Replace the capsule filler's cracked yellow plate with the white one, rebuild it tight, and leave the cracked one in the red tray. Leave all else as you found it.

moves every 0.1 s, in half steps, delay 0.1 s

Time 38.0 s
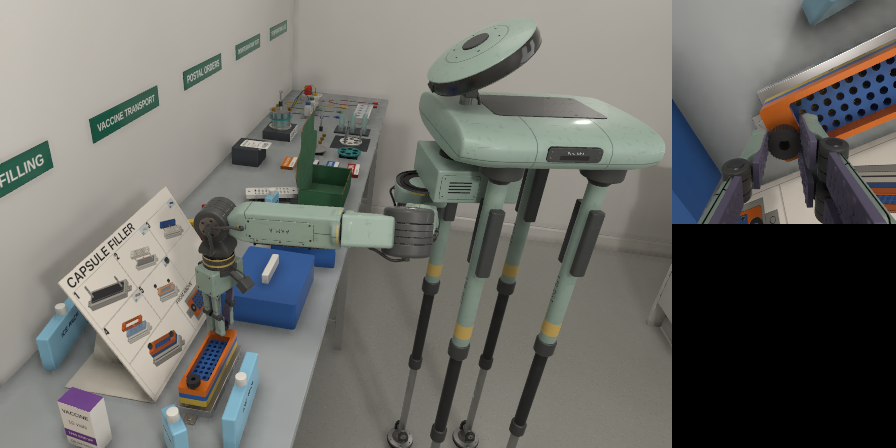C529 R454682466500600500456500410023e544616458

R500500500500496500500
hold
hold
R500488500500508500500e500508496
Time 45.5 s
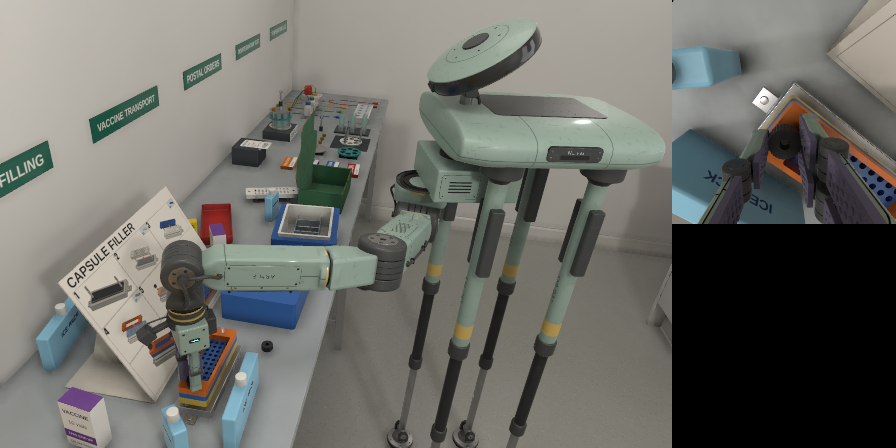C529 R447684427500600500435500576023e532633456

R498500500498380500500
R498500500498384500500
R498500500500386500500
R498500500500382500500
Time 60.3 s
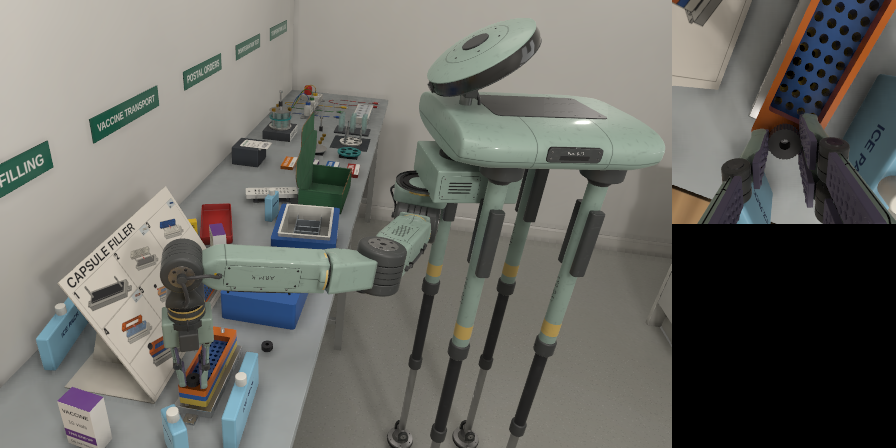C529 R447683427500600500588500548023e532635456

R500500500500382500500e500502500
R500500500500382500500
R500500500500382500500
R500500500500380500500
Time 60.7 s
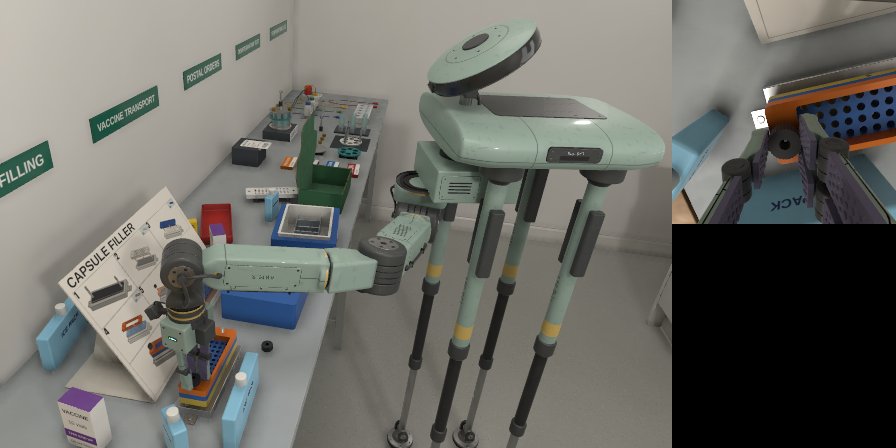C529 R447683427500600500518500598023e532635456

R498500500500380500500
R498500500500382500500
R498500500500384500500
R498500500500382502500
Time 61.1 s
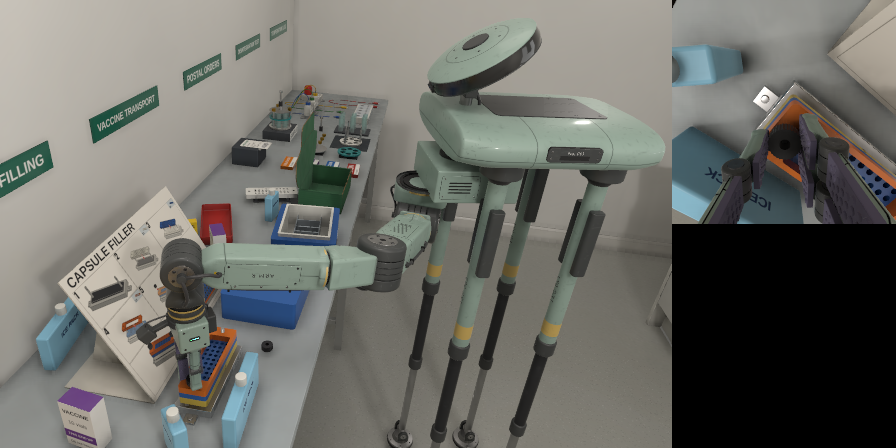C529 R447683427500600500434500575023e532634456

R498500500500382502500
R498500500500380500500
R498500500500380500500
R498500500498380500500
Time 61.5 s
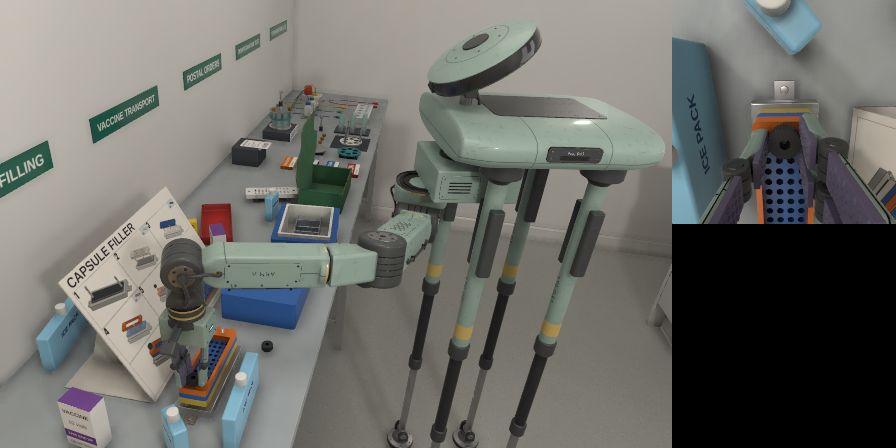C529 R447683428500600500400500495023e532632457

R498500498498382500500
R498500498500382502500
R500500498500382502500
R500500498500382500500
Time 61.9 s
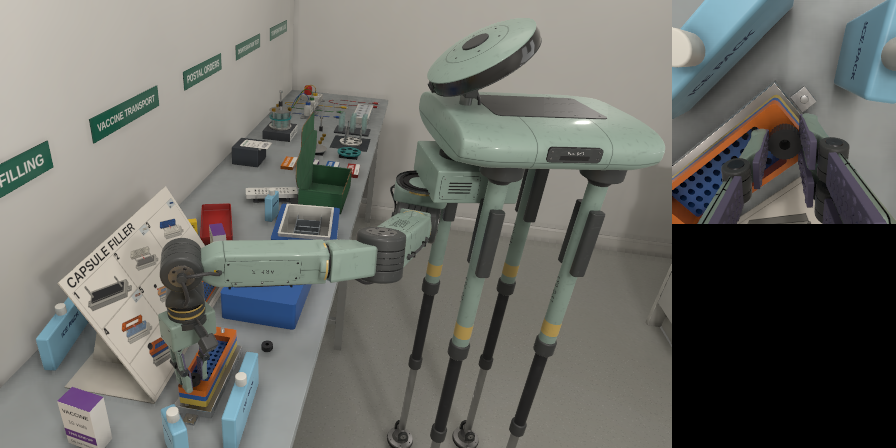C529 R447683428500600500441500419023e532630457

R500500498500388500500
R500500498498432500500
R500500498498476500500
hold
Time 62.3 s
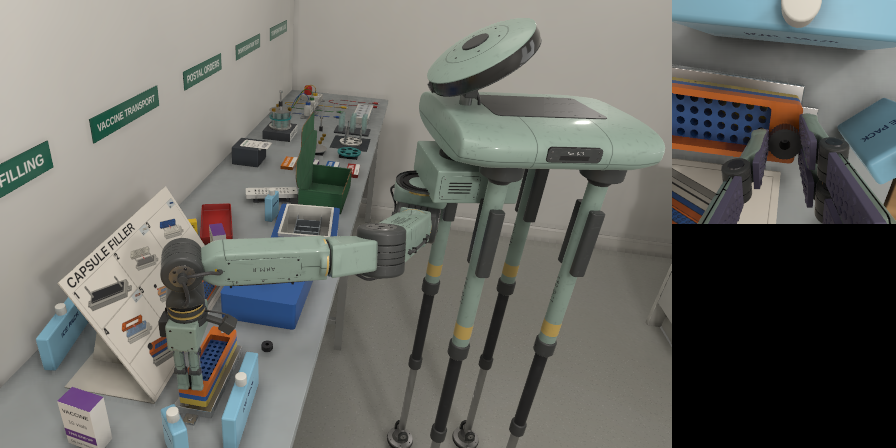C529 R447683428500600500501500400023e532628458

hold
R500500498500550500510
R500500498500600500509
R500500498498618500500
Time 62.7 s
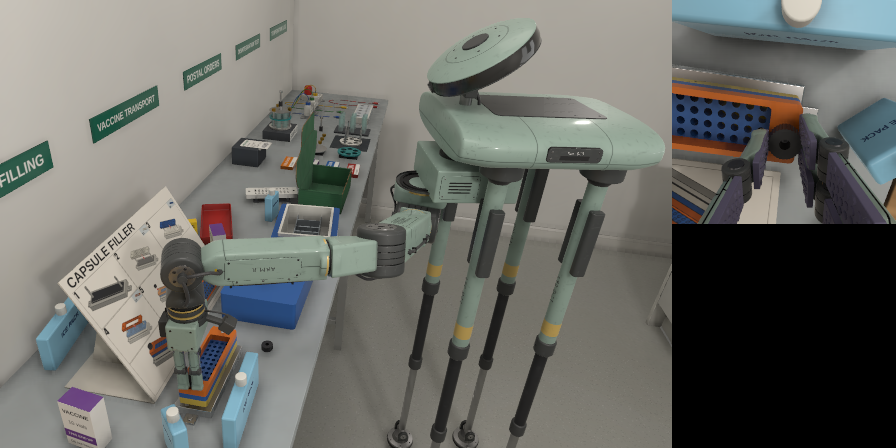C529 R447683427500600500477500403026e532629457

R500502502498618500500
R500500502500618500500
R500500500500618500500
R500500500500616500500
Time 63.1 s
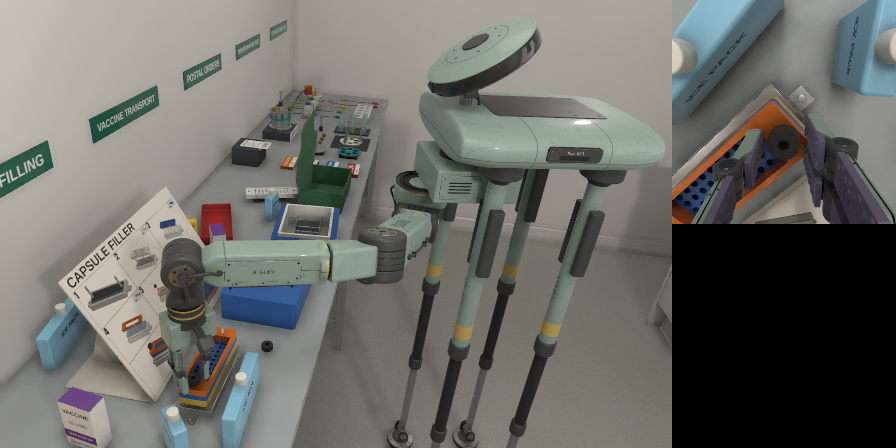C529 R447683427500600500409500458033e532631457

R500500500500616500500
R500500500500620500500
R500500500500616500500
R500500500498618500500
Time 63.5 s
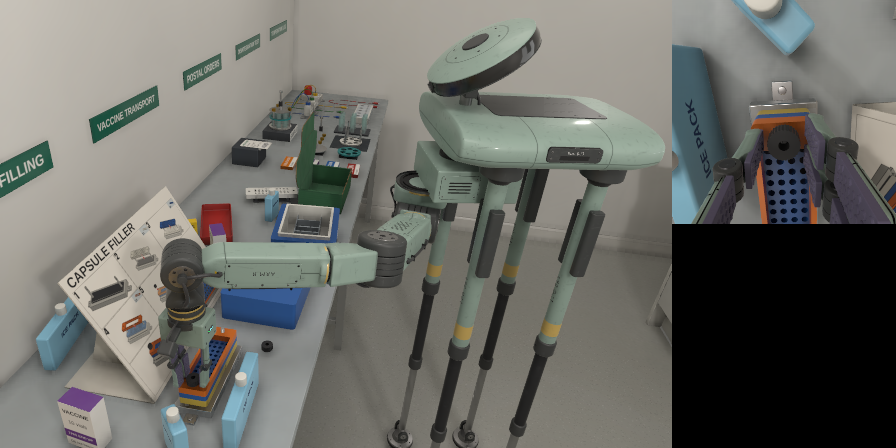C529 R447683427500600500410500544033e532633456

R500500500498618500500
R500500500500618500500
R500500500500620500500
R500502500500620498500
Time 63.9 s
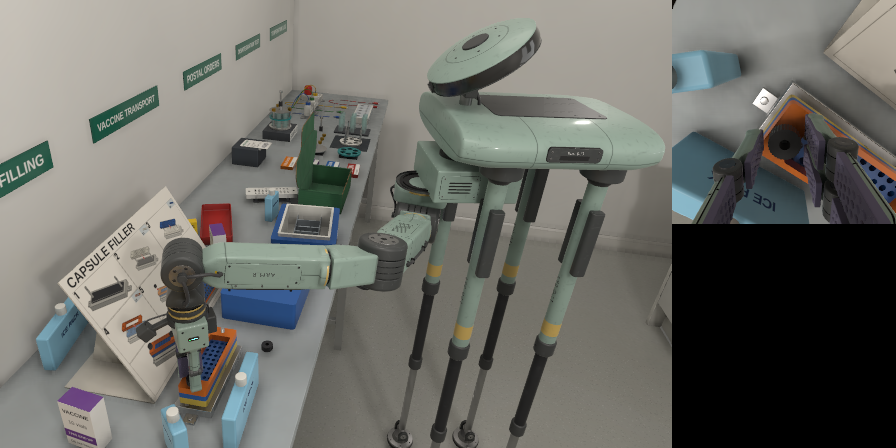C529 R447683427500600500478500597033e532634456

R500500500500620498500
R498500500500616500500
R500500500500620500500
R500500500500618500500
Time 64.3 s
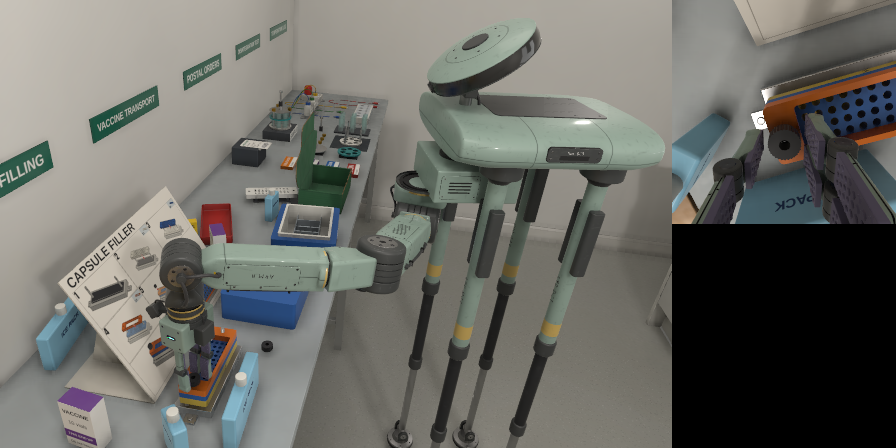C529 R447683427500600500562500578033e532635456

R500500500500620500500
R500500500500618500500
R500500500500618500500
R500500500500616500500
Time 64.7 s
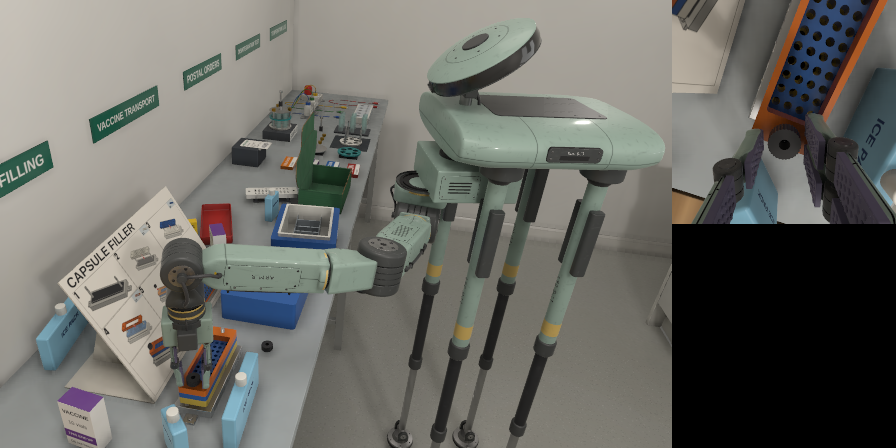C529 R447683427500600500600500500033e532636456

R500500500500602498482
R500500500500520498500
R500500500500430500500
R500500500500388502500
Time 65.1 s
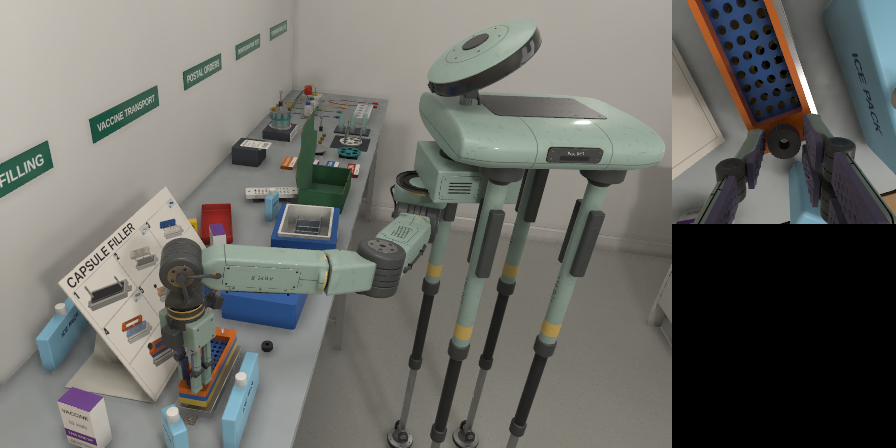C529 R447683427500600500593500462024e532636456

R500500500500380500500
R500500500500384500500
R500500500500384500500
R500500500500382500500
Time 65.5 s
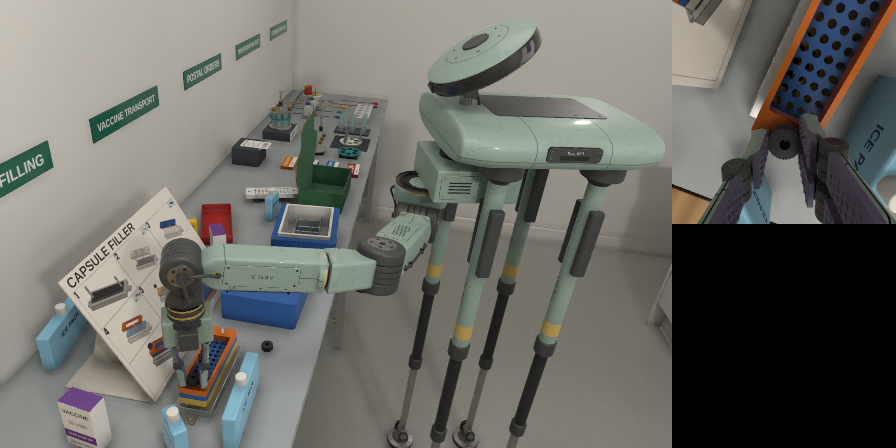C529 R447683427500600500588500548023e532635456

R500500500500382500500e504502500
R500500500500382500500
R500500502500380500500
R500500500500382500500
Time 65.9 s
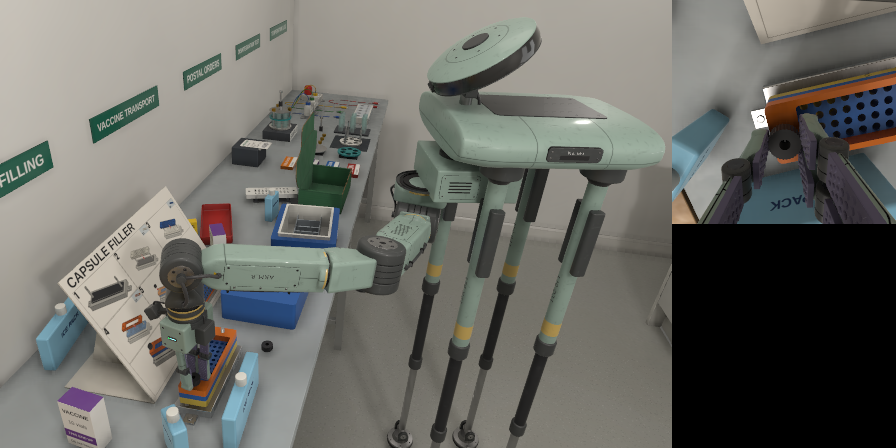C529 R447683427500600500517500599023e532635456

R498500500500382500500
R498500500498380500500
R498500500498380500500
R498500500500382500500
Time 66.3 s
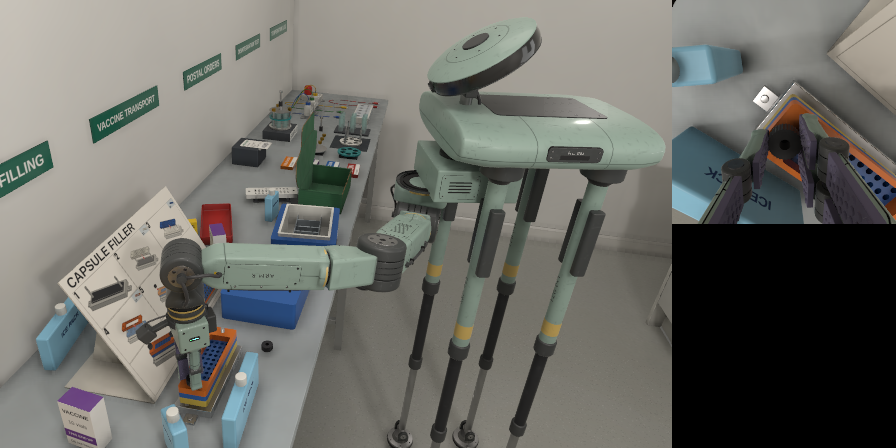C529 R447683427500600500434500575023e532633456

R498500500498382500500
R498500500498382500500
R498500500500382500500
R498500498500380500500
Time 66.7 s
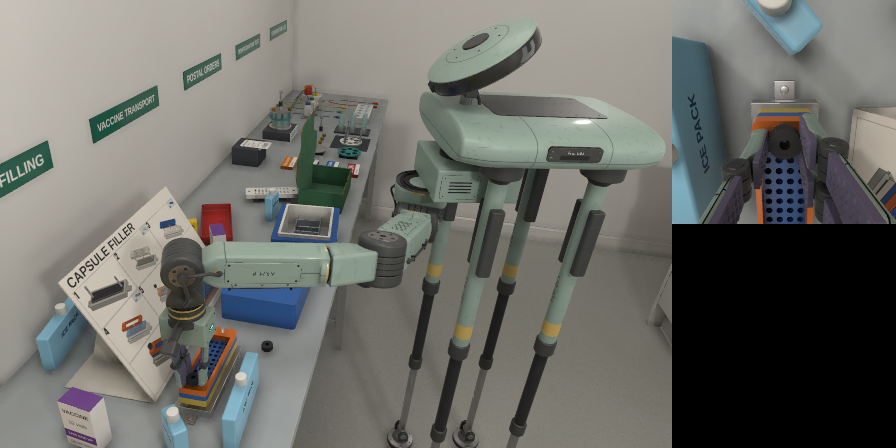C529 R447683428500600500400500496023e532632457

R498500498500380500500
R498498498500382500500
R498496498500384500500
R500494500500384500500
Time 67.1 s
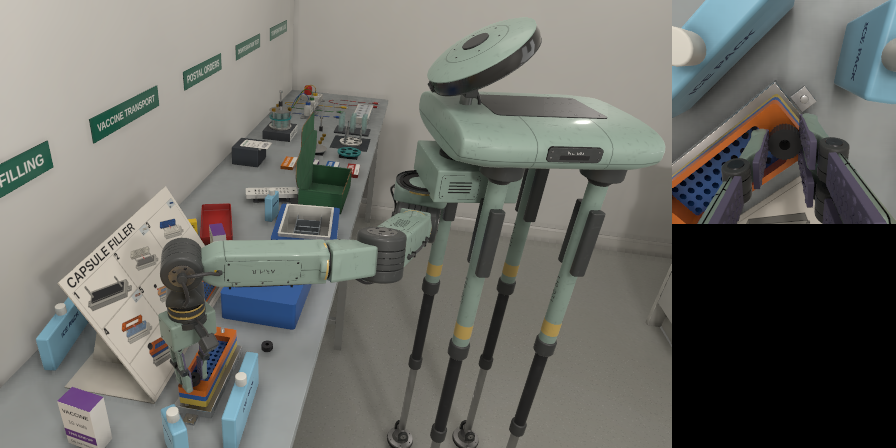C529 R447683428500600500442500419023e532629457

R500492500498388500500
R500494498500430500500
hold
R500500500e502508498
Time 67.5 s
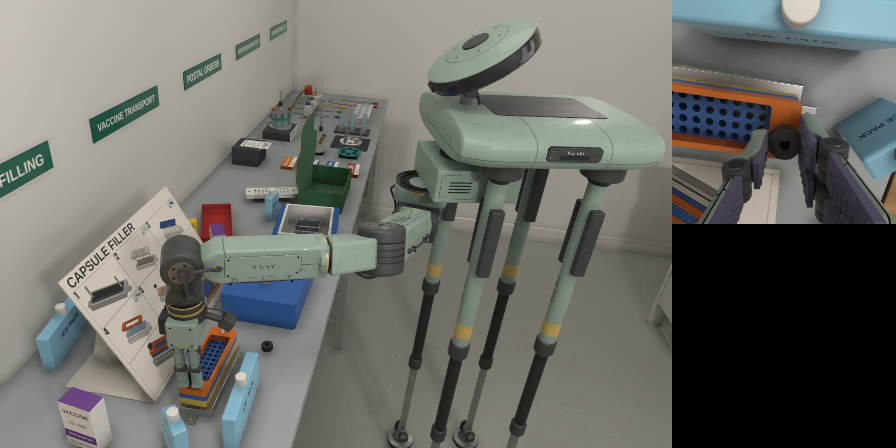C529 R447682427500600500502500400023e532627458

hold
hold
R502490500500504500500
R502476502500514500500
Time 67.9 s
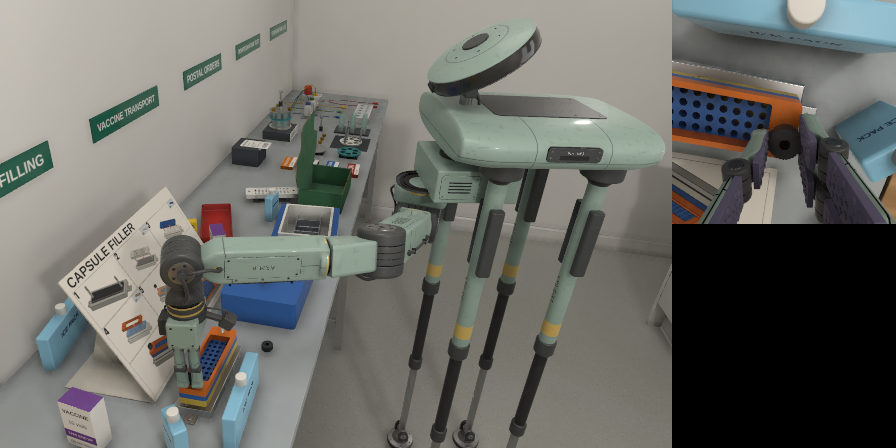C529 R447681427500600500501500400023e532628458

R508458508500546500500
R519450517500578500500
R539460534500596500500
R556478548500600498500
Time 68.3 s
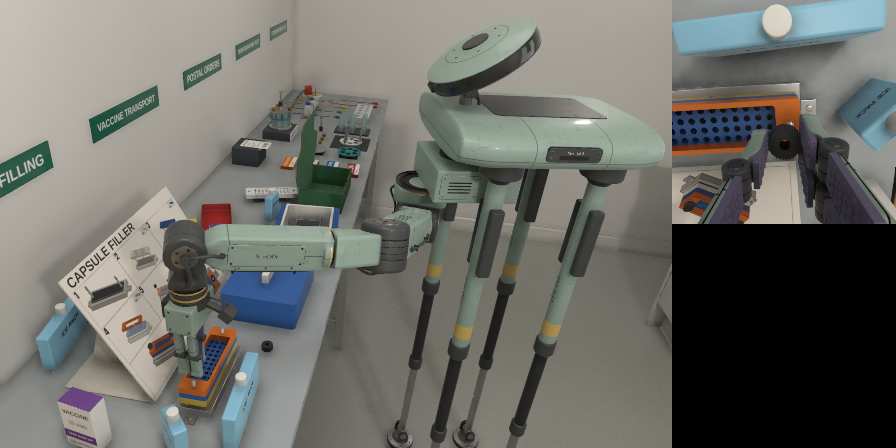C529 R450673430500600500460500408023e538624457

R568490557500604498500
R571498561502604498500
R573502563502604498500
R571504563502604498500e573520485
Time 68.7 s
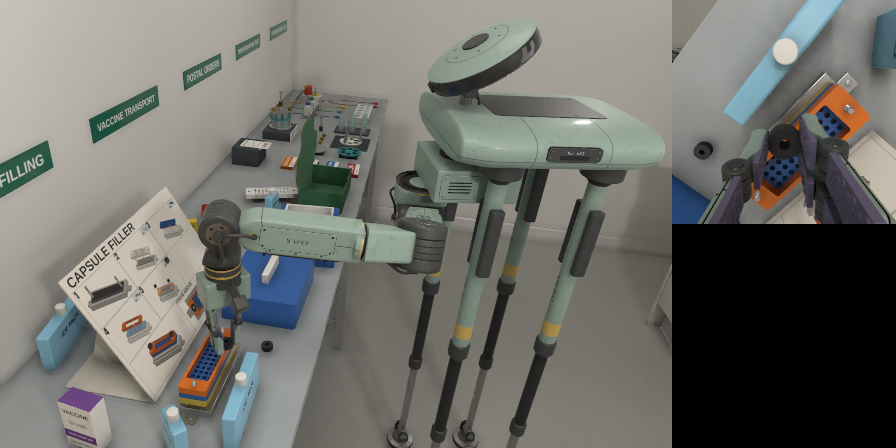C529 R465671443500600499407499464023e556623453

R567510559502604498500
R560520553502604498500
R552532546502606498500
R546540540502606498500
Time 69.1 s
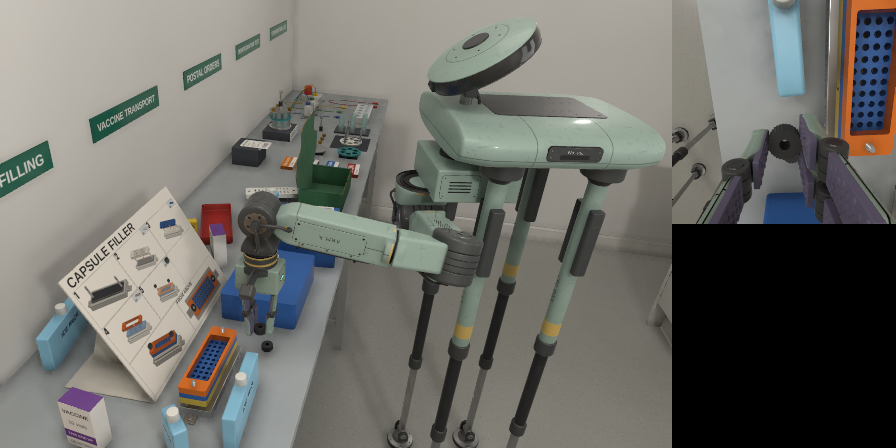C529 R479674455500600499409500541023e569629451

R535550531502602498500e534526497
R529562525502606498500e530526497
R519570517502604500500e520546493
R511576512502598500500
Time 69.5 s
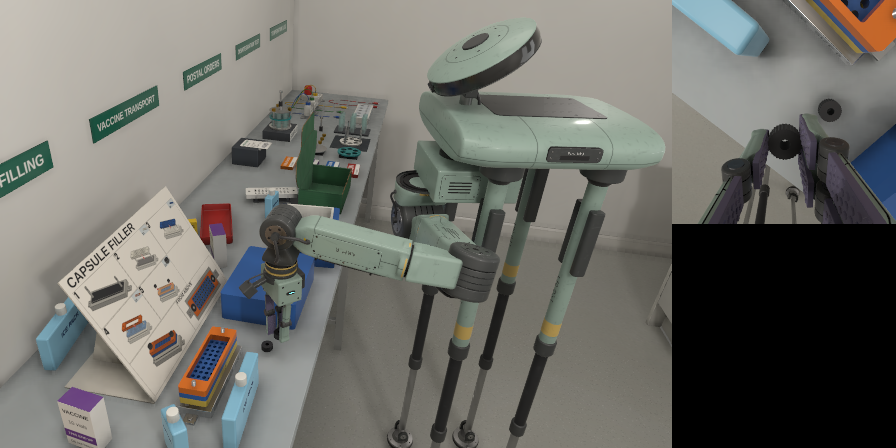C529 R486685462500600500466501594023e575637450

R506566506500576500500
R502550502500552500500
R500532500500524500500
R500522500500508500500
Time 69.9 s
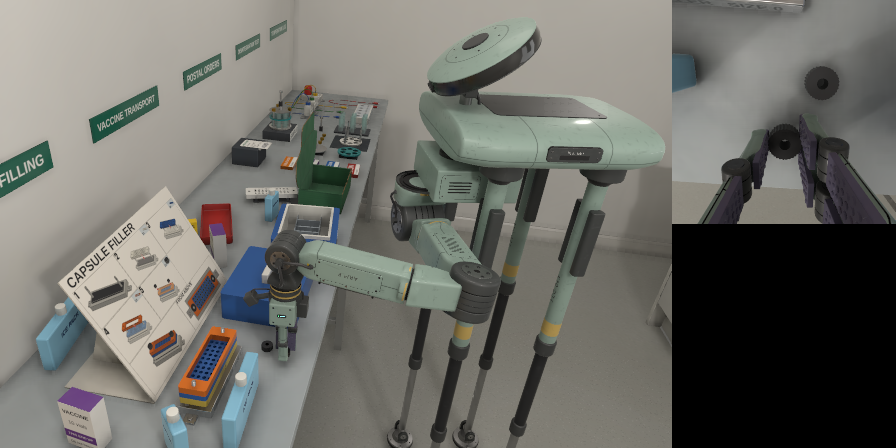C529 R487699463500600500515500599023e576645449

R500512500
R500502500500500500516
R500502500
hold
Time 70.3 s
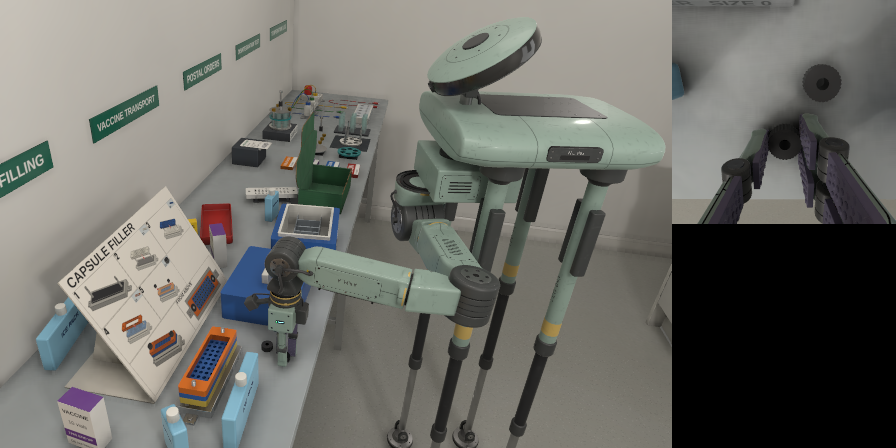C529 R487701463500600500517500599027e576646449

hold
hold
hold
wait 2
R500466500500496500500
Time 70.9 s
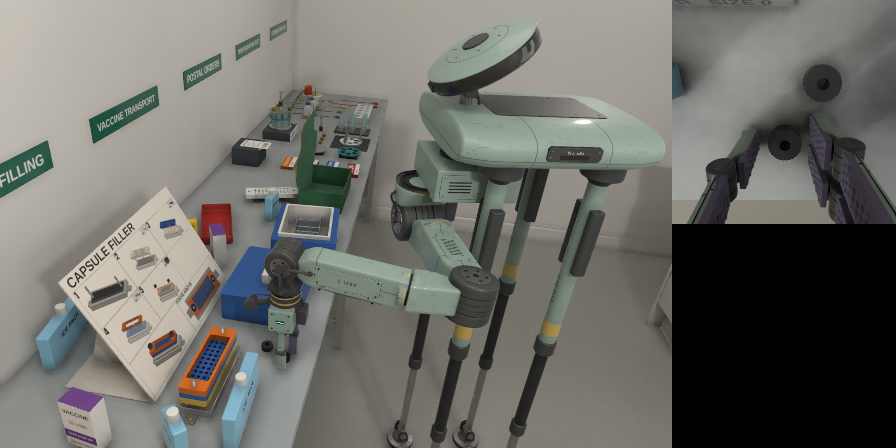C529 R487701463500600500517500599040e576646449

R498430500500488500500
R492400496500460500500
R480392491500428500500
R451404478500408500500
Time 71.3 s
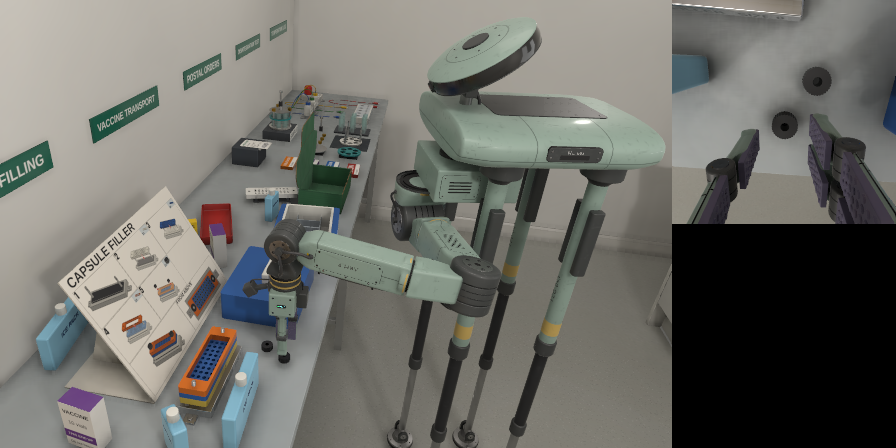C529 R486684462500600500494500600040e574634450

R420430465500402500524
R396460456500406500500
R388488453498416500500
R390516451498414500500
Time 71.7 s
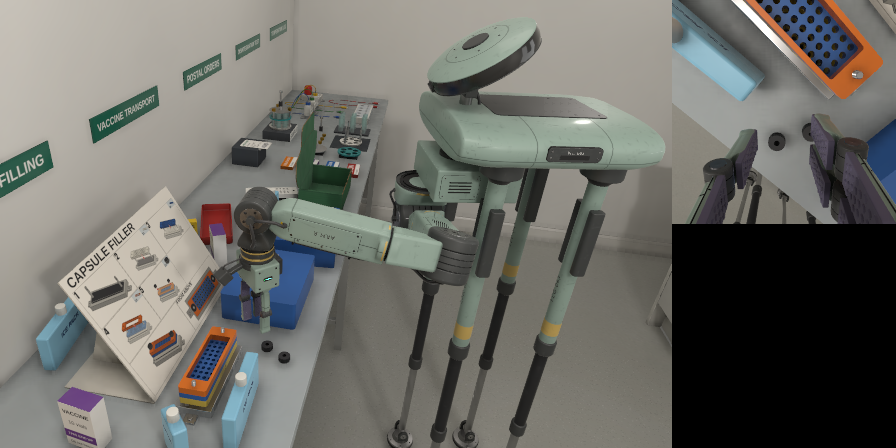C529 R468671454500600501431500572049e553624453

R406538458498416502500
R437556471498428502500
R471564485498448502500
R492556494498474502500
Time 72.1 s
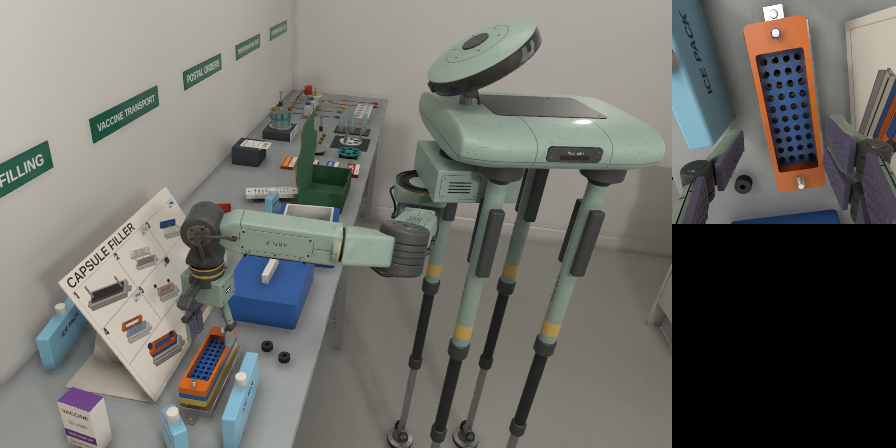C529 R451679447501600501403500524064e540627455

R498544498
R500540500
R502536500500500500481
R500522500
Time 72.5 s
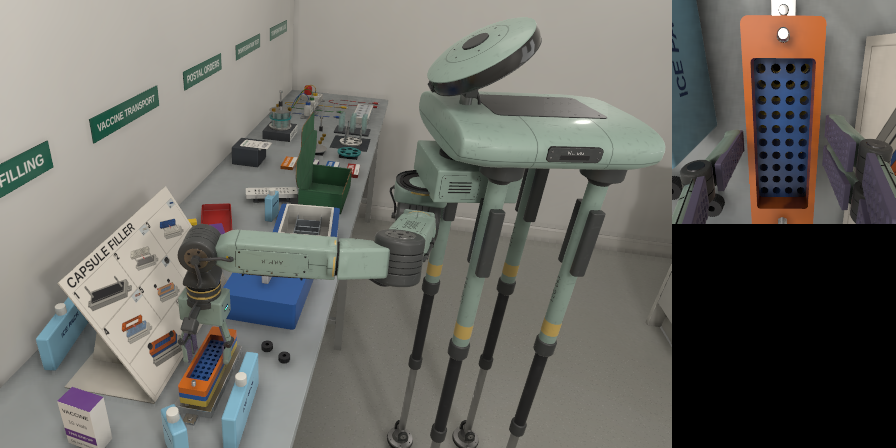C529 R450689447500600500401500517064e541631454

hold
R500500500
hold
hold
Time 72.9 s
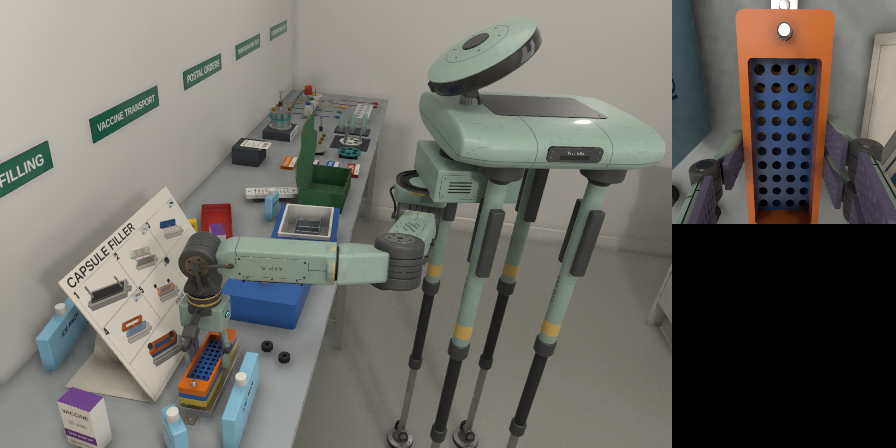C529 R450691447500600500401500516055e540631454

hold
hold
R500484500
R500466500
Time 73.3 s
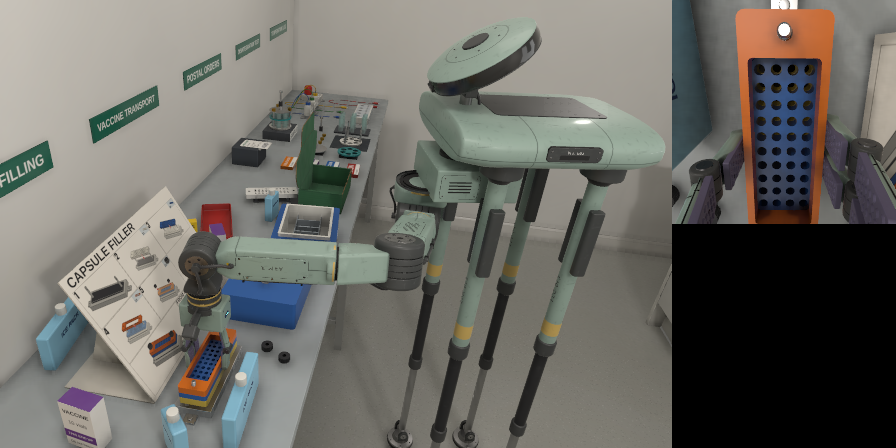C529 R450691447500600500401500516055e540631454

R500456500
R500456502
R500448502
R502440510500502500500
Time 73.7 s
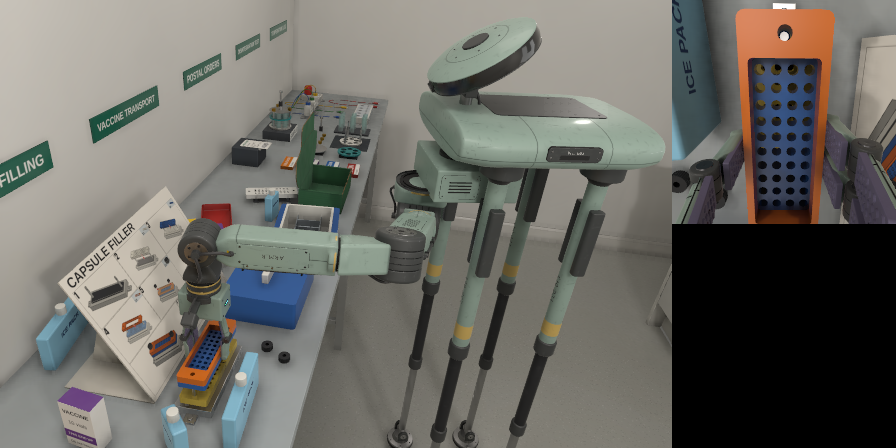C529 R450681447500600500401500517055e540626455

R510432540500510500500e506472508
R517432573500518500500
R522458603500524498500
R525488621500528498500
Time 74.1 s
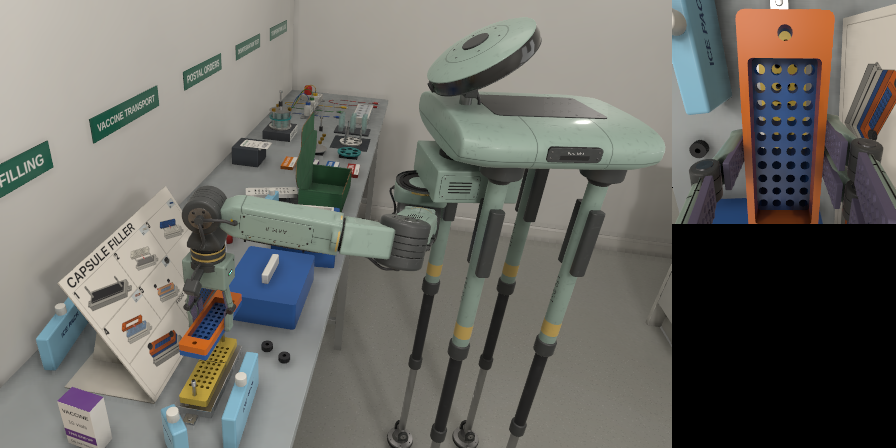C529 R453667458499600499403499526055e543620457

R526500631500532500500
R524500635502532500500
R520500633502532498500
R516500631502530498500
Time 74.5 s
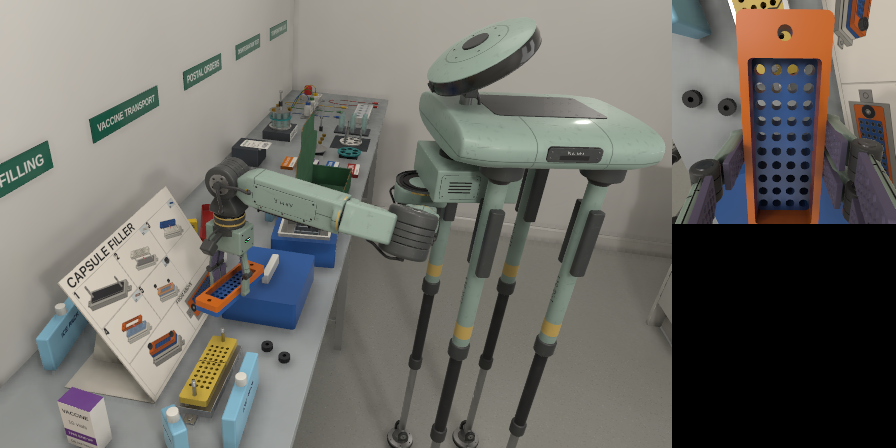C529 R458667486499600499412500548055e542617458

R514500634502530500500
R512500634502532500500e439516515
R508500634502532498500e421532517
R502502632502530498500e417514534
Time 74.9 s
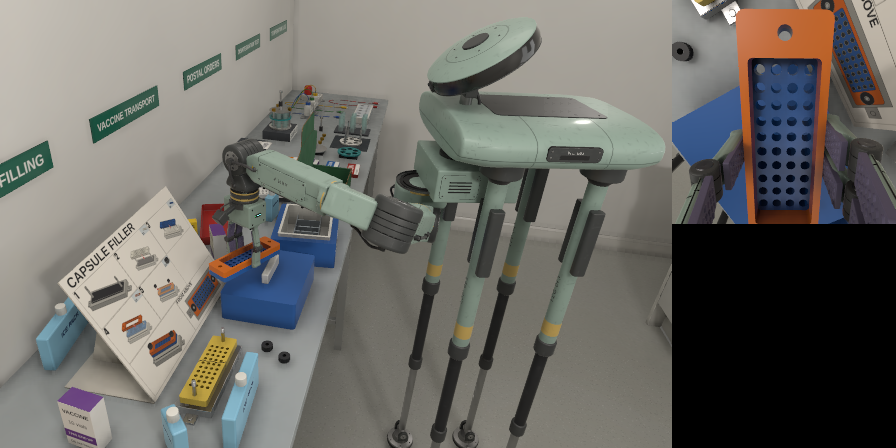C529 R461667516500600499426500567055e530618462

R500500634502532500500e418496548
R498498634502532500500
R496500632502530500500
R492500632502530500500
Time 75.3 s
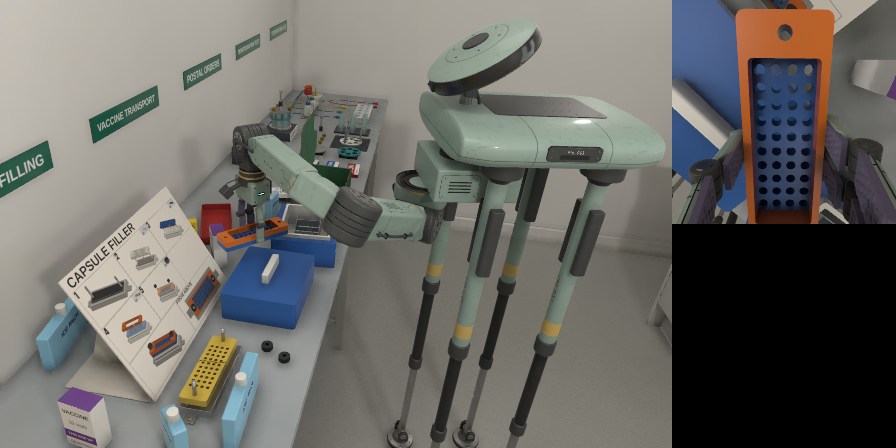C529 R461667545501600499444501583055e511616475

R488498633502532502500
R486498633500532502500
R481500629500530500500e428504601
R480500631502530500500e432512607
